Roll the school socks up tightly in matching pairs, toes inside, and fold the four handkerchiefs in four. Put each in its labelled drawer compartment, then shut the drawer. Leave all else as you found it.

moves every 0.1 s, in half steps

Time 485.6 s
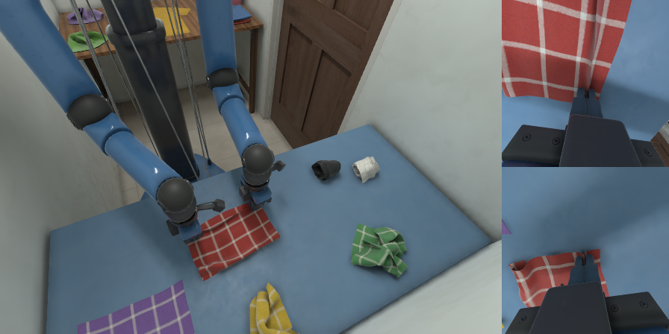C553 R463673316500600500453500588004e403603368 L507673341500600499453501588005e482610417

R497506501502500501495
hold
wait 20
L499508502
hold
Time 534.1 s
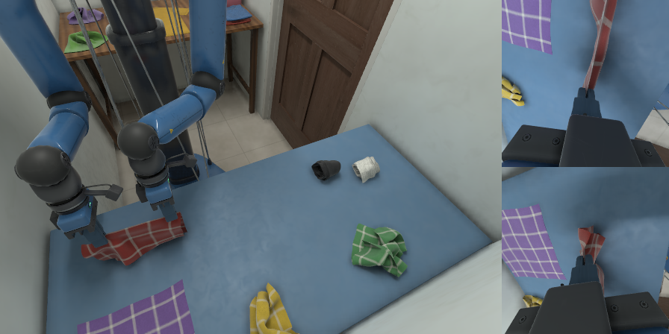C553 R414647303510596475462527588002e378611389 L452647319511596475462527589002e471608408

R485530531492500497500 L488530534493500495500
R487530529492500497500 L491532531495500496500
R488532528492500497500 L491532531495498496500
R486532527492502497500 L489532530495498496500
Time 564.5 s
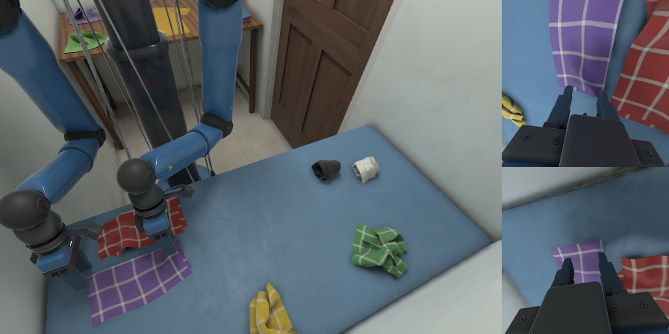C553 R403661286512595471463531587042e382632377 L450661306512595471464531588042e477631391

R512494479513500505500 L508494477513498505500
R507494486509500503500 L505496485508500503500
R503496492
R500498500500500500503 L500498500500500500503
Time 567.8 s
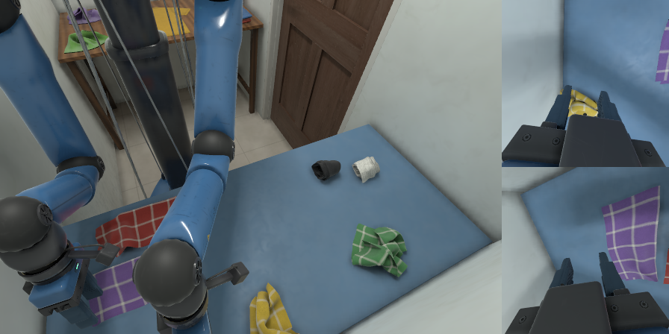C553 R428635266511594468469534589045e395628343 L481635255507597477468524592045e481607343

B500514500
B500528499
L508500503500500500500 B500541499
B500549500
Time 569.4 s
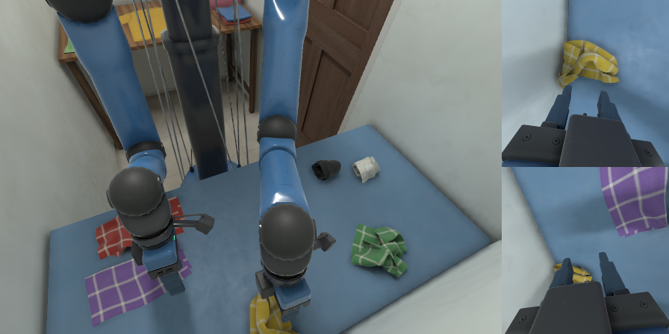C553 R465635279511594468469534589045e433628357 L518636268508597477468524592045e518607356

hold
hold
hold
R504500501499494502500 L510500508
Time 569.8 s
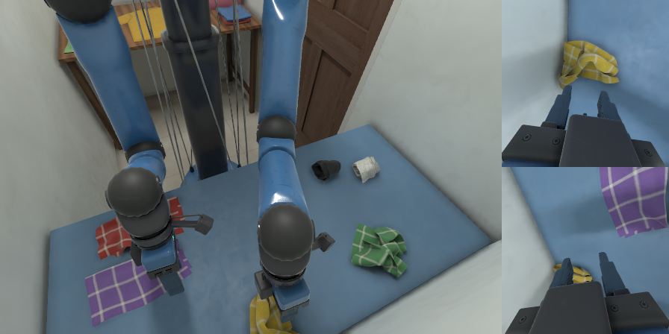C553 R465635279511594468469534589045e433628357 L518636268508597477468524592045e519607356

R508500501501488504500 L521500514
R515500501502482507500 L531502522
R516500502502476507500 L537502526502500501500
R518502502501472509500 L542502530
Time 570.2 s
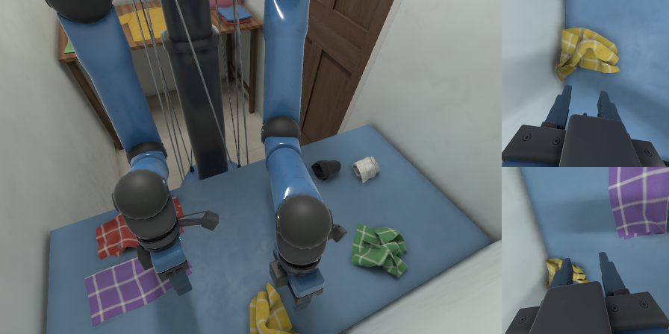C553 R468636279511595470456531584045e434627355 L524636273507597478468524592045e521610359

R523504502503470510500 L544502531
R525506502503470510500 L544504531502500501500
R527508501500468511500 L544502531
R529510502500468511500 L540502529
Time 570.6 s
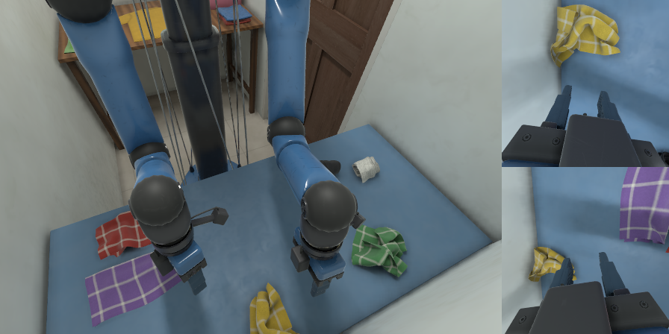C553 R474637279510596475432525569045e437626353 L535637280507597478468523592045e526614364

R529508502501468509500 L537504526502500501500
R529508502501468509500 L534504525
R529508502503470510500 L530502523503498499500
R531508503503470510500 L527502520
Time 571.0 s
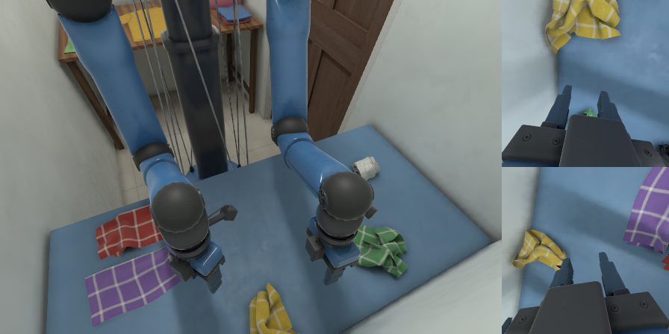C553 R481639280508597479416518551045e440624351 L543637285507598480468522592045e529616367

R533508503503468510500 L523504519502500501500
R535512504504468508500 L522504516
R537514505506468506500 L522502516
R538516505506468506500 L520502516
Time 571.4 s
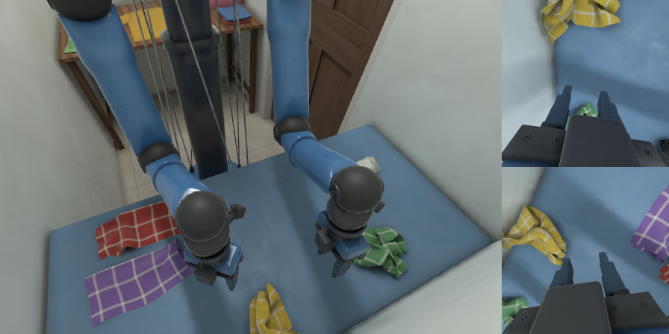C553 R489642281507599484405511529045e444622349 L548638289507598480468521592045e531618370

R538520505506468506500 L518504515
R541522504507468505500 L517504512
R543524505507468505500 L515502512
R545526504506468506500 L515502512
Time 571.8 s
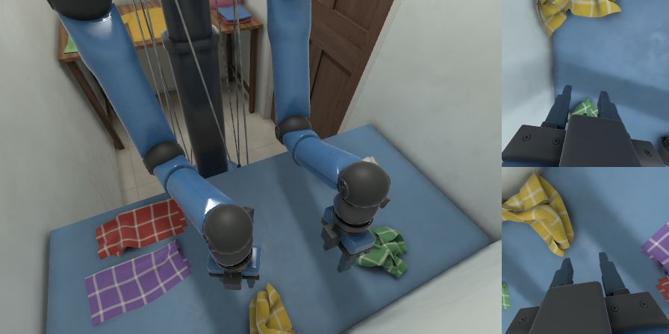C553 R497647281506599490401506508045e449619346 L551639291507598480468521592045e533619372

R547528504506468506500 L513504511
R547528504505468504500 L511504510
R547530504505468504500 L510502508
R545530504505472504500 L508502507
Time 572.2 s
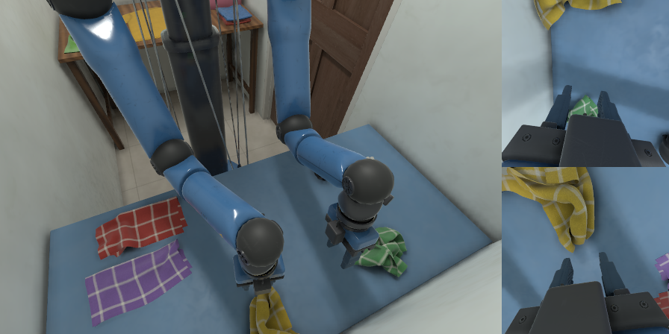C553 R509655282502600497402502480045e456615343 L554640294507598480468521592045e533620374

R541526504505476504500 L504502506
R532520505505480504500 L501502503
R524514504503486503500
R512506502500492500500 L500500500
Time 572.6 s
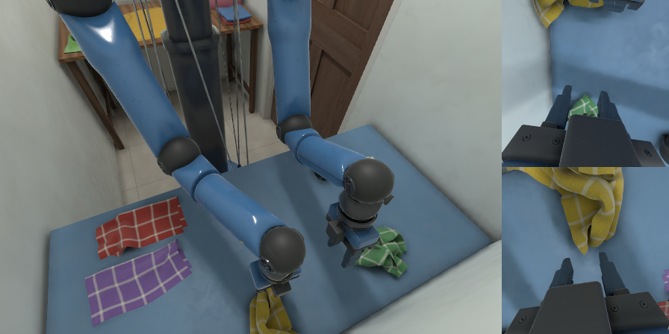C553 R515659283500600500405500468045e461611341 L554640294507598480468521592045e534620374

hold
hold
R500500500
hold
R500500500500500500496
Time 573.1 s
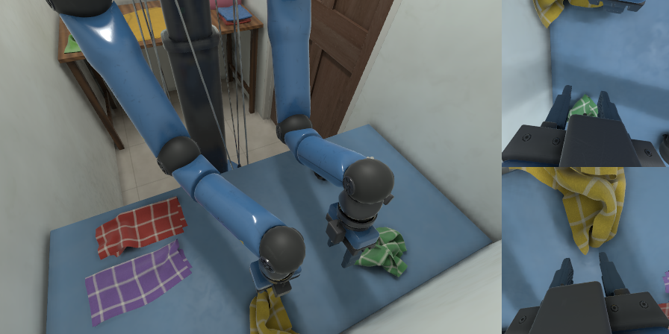C553 R515659283500600500406500467045e461611341 L554640294507598480468521592045e534620374

R500504500
R499512502502498501489
R501520504502494501500
R503524503500494500495
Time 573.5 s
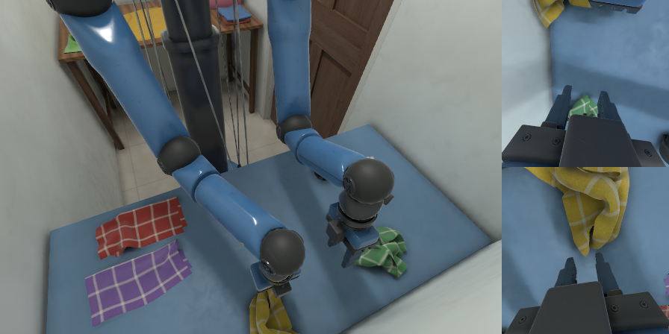C553 R516662283500600500406500465034e461611341 L554640294507598480468521592045e534620374

R501528503500496500500
R499530502500496500500
R499530502
R500526500 L499500502
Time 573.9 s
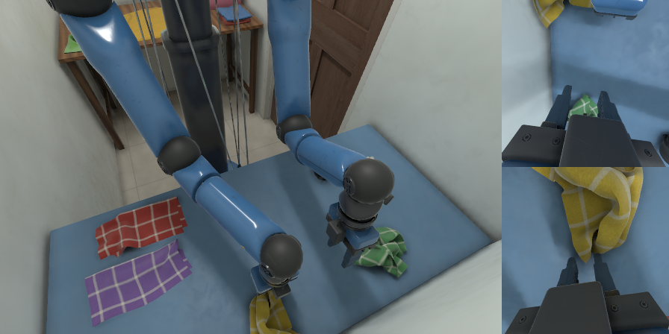C553 R516669283500600501407500462029e461611341 L554640294507598480468521592045e534620374

R500520500
R501514498
R500508500
hold
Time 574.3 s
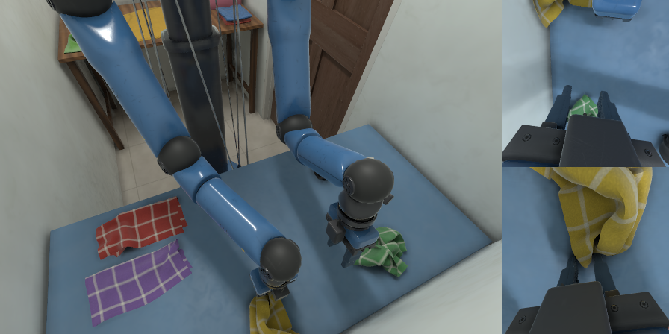C553 R516672283500600501407500462029e461611341 L554640294507598480468521592045e534620374

hold
hold
R500498500500500500485
hold
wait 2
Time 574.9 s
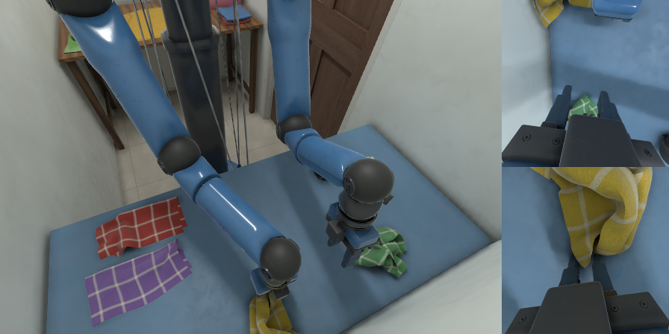C553 R516672283500600500407500462017e461611341 L554640294507598480468521592045e534620374

hold
hold
R500500500500500500493
R500500500500500500493
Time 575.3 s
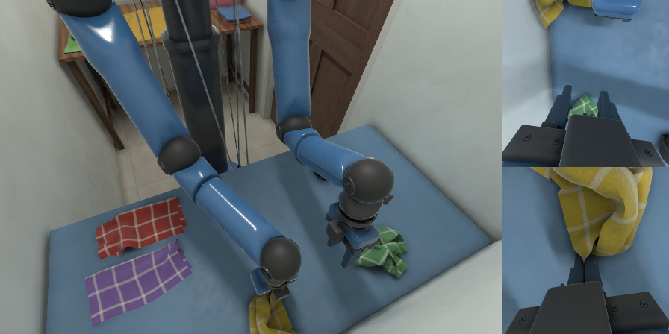C553 R516672283500600500407500462007e461611341 L554640294507598480468521592045e534620374

R500500500500500500495
hold
hold
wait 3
R497490508 L499498502
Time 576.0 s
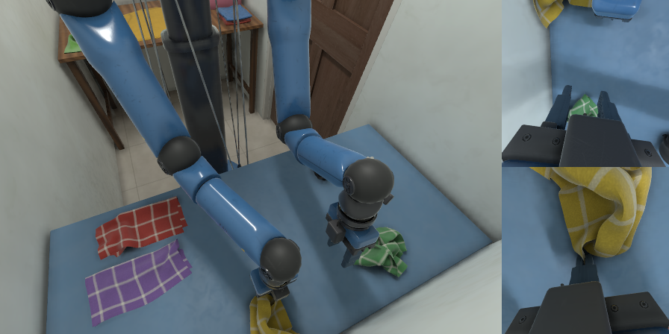C553 R516672283500600500407500462002e461611341 L554640294507598480468521592045e534620374

R494480517 L497498503
R491476526 L494500504
R489476532498498499500 L492500504
R482484538500494500500 L488500498
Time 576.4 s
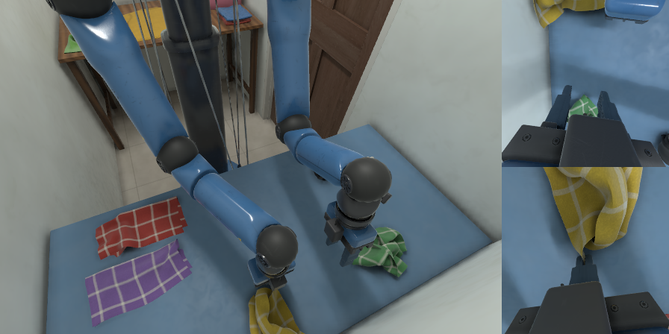C553 R514667288500600500408500462002e458615346 L553640295507598480468521592045e533620375

R476494544500490500500 L484502492503500499500
R471502547500488500500 L480506484504500499500
R464504547502486501500 L475508480504500501500
R460502545502486501500 L472508477
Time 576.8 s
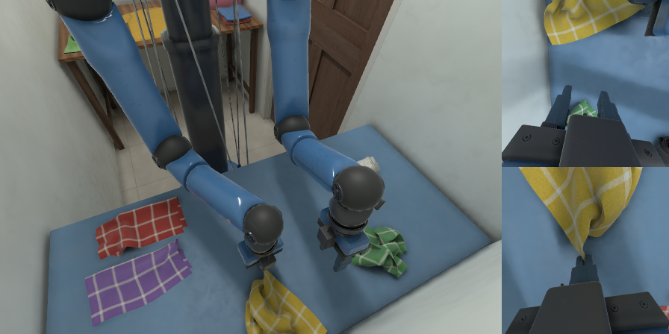C553 R509667297500600499411500455002e451622354 L550641292507598482468519593045e532619372

R460502547500488500500 L471508475502500501500
R462502548499488502500 L471506473502500501500
R465502545499490502500 L471506473502500501500
R465502545502490501500 L471506473504500501500
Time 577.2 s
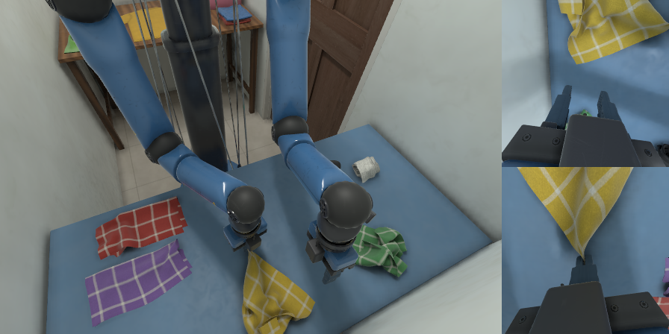C553 R499667309500600499416500446002e443627363 L542644286506599485468517593045e529617368

R463502544502492501500 L470506472
R466502541500492500500 L470506472501500503500
R470502536500492500500 L473506473
R477502528502494501500 L480504480502500501500
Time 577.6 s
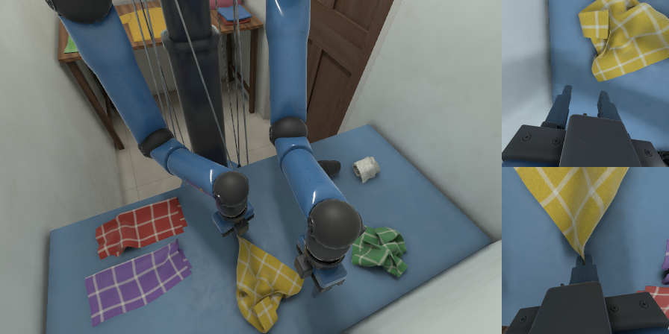C553 R492668318500600499419500441002e435630371 L536645280505599486467514593045e527613363

R482502519502496501500 L486502486
R492500510500498500500 L492500493
hold
L500500500
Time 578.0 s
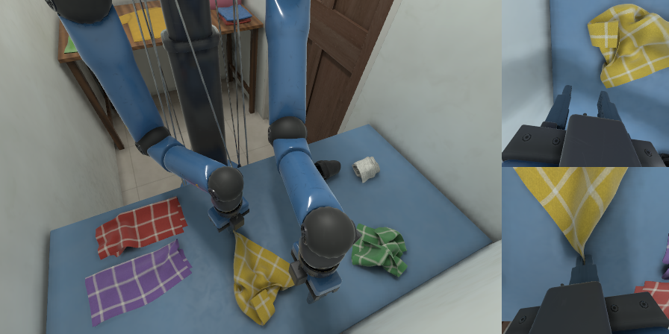C553 R490668321500600500420500440002e433631373 L534645278505599487467514593045e526612361

R500500500
hold
L497506508502502501500
L496514516
L494522521504502501500
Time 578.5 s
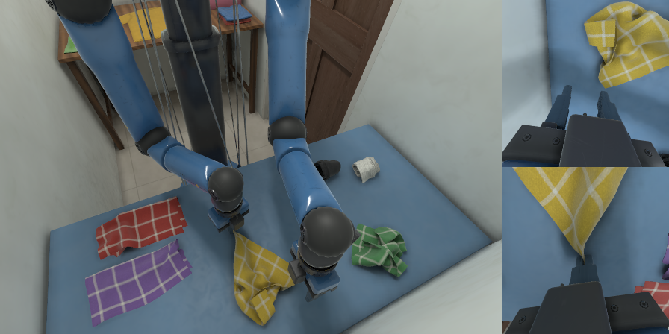C553 R490668321500600500420500440002e433631373 L533647279505599488468513594045e526613363

L492528527508502503500
L491536531508504503500
L492540529508504503503
L492542527509504503500
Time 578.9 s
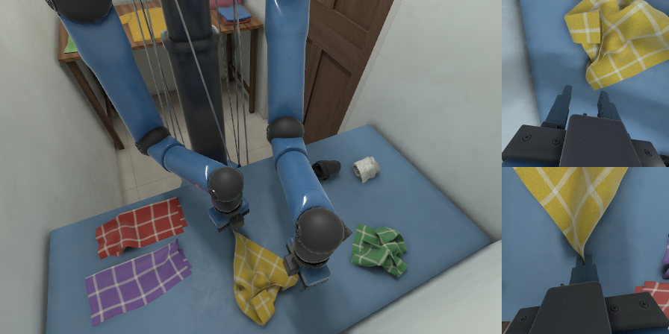C553 R490668321500600500420500440002e433631373 L532655286503600493470507595045e526616367

L494542523509504503500
L496544518508502503500
L498544512506502502500
L497542508
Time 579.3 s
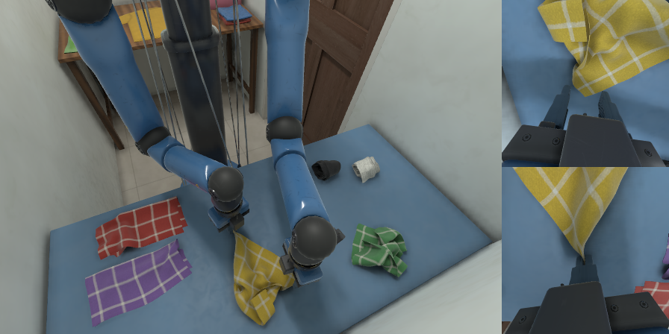C553 R490668321500600500420500440002e433631373 L531665290500600500472500596048e526617369

L498538506
L499530504
L499522502
L500510500
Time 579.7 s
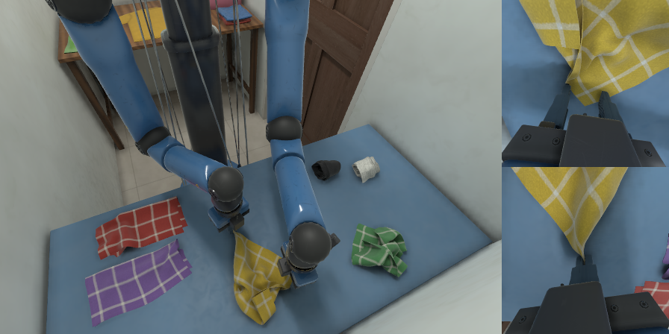C553 R490668321500600500420500440002e433631373 L530672290500600500472500596048e526618370

L500502500
hold
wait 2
L500502500
L500506500
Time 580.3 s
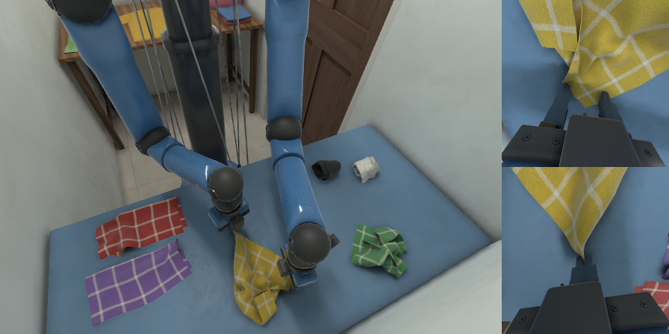C553 R490668321500600500420500440002e433631373 L531672290500600500472500596048e526618370

L500506500500500500497
L499508502500500500509
hold
R500500500
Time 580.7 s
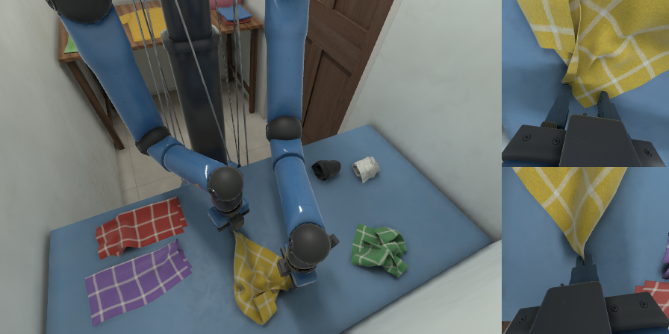C553 R490668321500600500420500440002e433631373 L530673290500600500472500596045e526618370

hold
L500508500
hold
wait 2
L500508500500500500490
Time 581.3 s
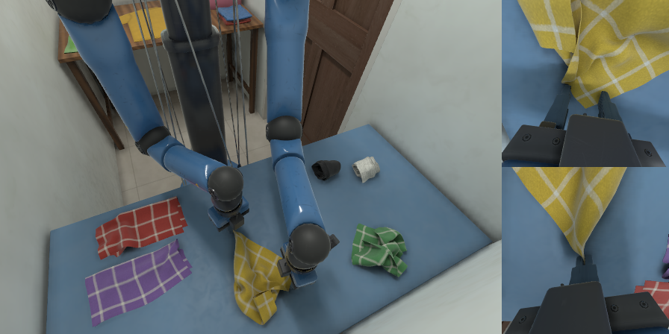C553 R490668321500600500420500440002e433631373 L530673290500600500472500596047e526618370

L500506500500500500490
L500508500500500500490
hold
L499508502500500500494
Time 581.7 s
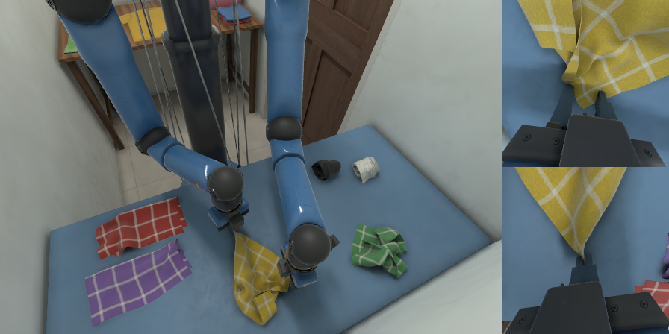C553 R490668321500600500420500440002e433631373 L530673290500600500472500596037e526618370

hold
hold
hold
L501508503500500500492
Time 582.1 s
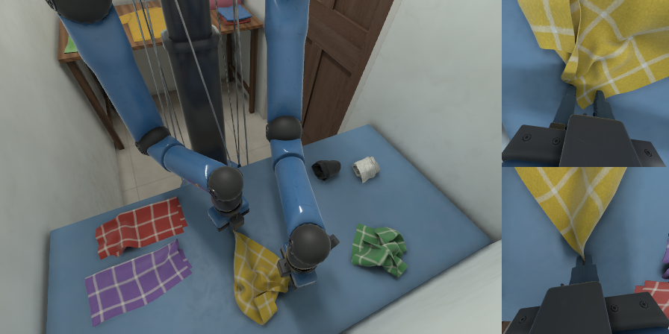C553 R490668321500600500420500440002e433631373 L530673290500600500473500596025e526618370

hold
L502508501500500500493
hold
L500508500500500500492
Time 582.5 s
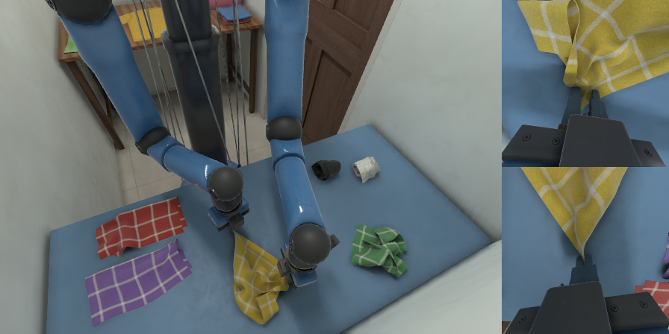C553 R490668321500600500420500440002e433631373 L530673290500600500473500596010e526618370

L500508500500500500492
L502508501500500500495
hold
hold
hold
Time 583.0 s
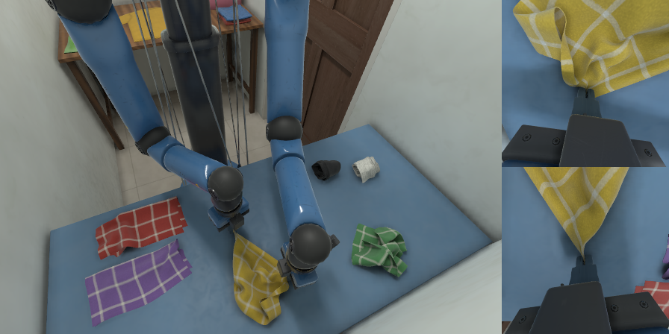C553 R490668321500600500420500440002e433631373 L530673290500600500473500596002e526618370

hold
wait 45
R498494495497496501500 L501500503498502499500
R495486490494490500500 L501490503496504499500
R495480483490486499500 L499476502492506497500
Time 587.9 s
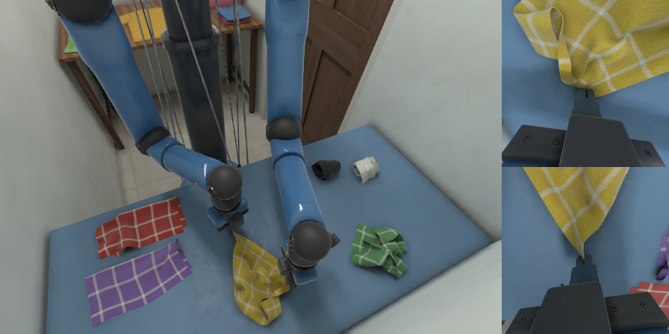C553 R489666319501600497423498436002e433631373 L531671290500600498475502597002e526619371

R494474481488482498500 L499464502491506497500
R494468476486478497500 L501460503489508496500
R493466472484476496500 L501456503489510496500
R494466468482476498500 L502456501488510498500
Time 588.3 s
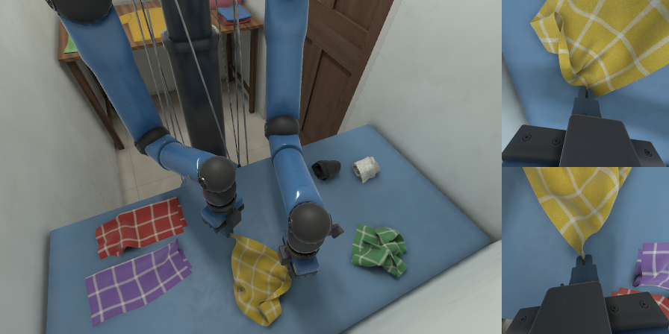C553 R488659314504599486435492424002e432631373 L531662291502599489481511598002e525621375

R494466468484476498500 L503458499488508498500
R494464468485476501500 L504460499489504496500
R495464466486476503500 L507460498489500496500
R496466463486474503500 L507462498488498498500
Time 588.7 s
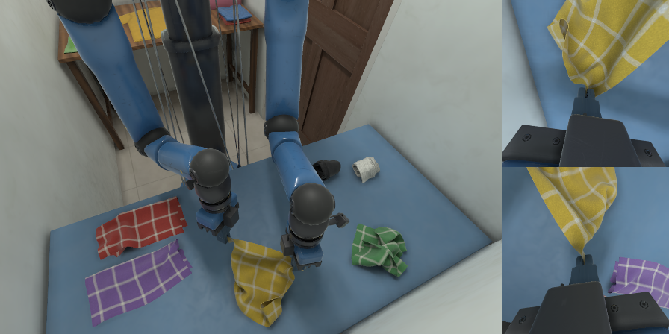C553 R486651306507597476450482415002e433631372 L532653291504598479484521596002e525622377

R497466461486474503500 L509462499488498498500
R499464461485474505500 L511462498488498498500
R500464460485474505500 L511464498488498498500
R500464460487476506500 L511464498488500498500
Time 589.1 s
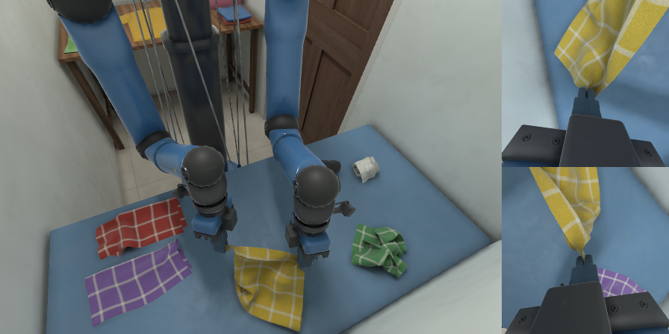C553 R486643297509594467469472409002e435630368 L534644290506595470483530594002e526623379

R502464460488476504500 L510462497488500498500
R504462459486474503500 L510462497488498498500
R503462461485474505500 L508462496488498498500
R505460463485476505500 L505460498488496498500
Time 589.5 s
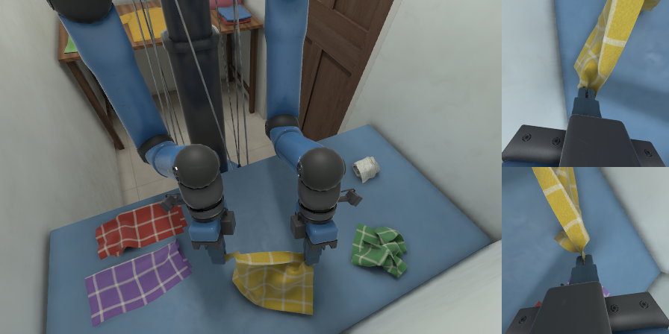C553 R487635288513591460488461408002e438628363 L536636289508592462482539590002e526624380

R508458465485476505500 L505458498489494496500
R508456465485476505500 L503456497489492496500
R509454463485478505500 L503454497489490496500
R509454463487478506500 L503452497489488496500
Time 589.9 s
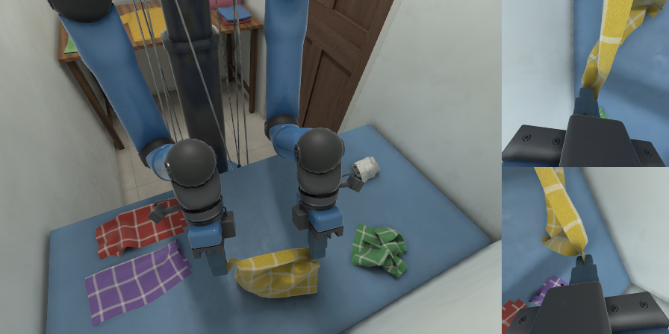C553 R488626281516587454504453412002e441626357 L537627289512589455478546586000e525623379

R510452465487478506500 L503452497489488496500
R509454469485480505500 L503454497489488496500
R505472480 L501472498492494497500
R502492494497498501500
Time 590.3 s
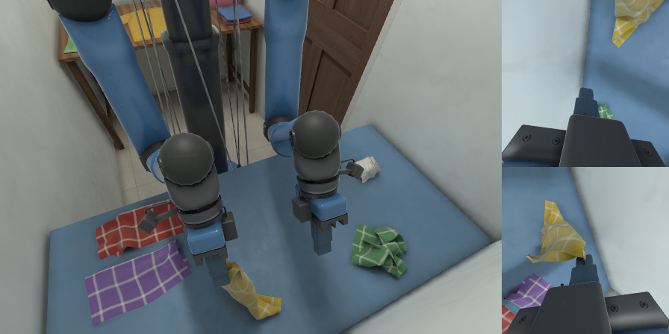C553 R490617274519584449518446418002e444623351 L537618288518584450473554580000e524622377

hold
R500500500 L500500500
hold
hold
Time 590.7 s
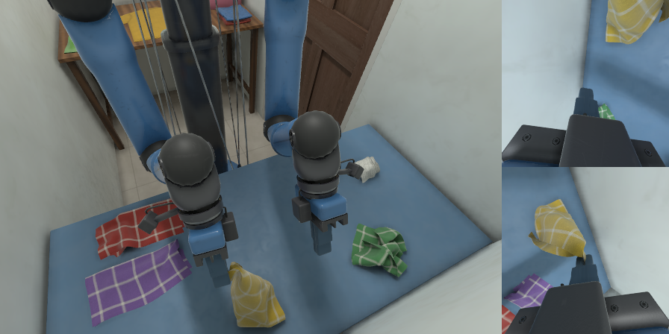C553 R490617274519584449518446418002e445623351 L537618288518584450473554580000e524622377

hold
hold
hold
hold
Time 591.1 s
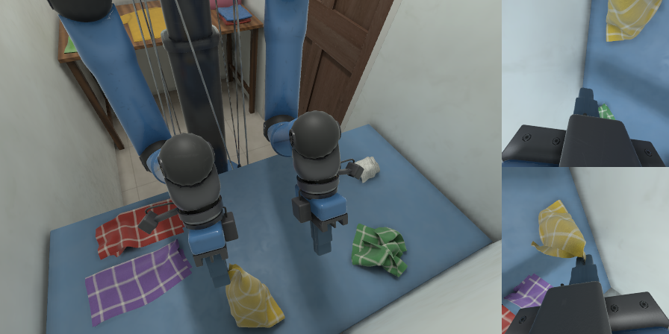C553 R490617274519584449518446418002e445623351 L537618288518584450473554580000e524622377

hold
hold
hold
hold
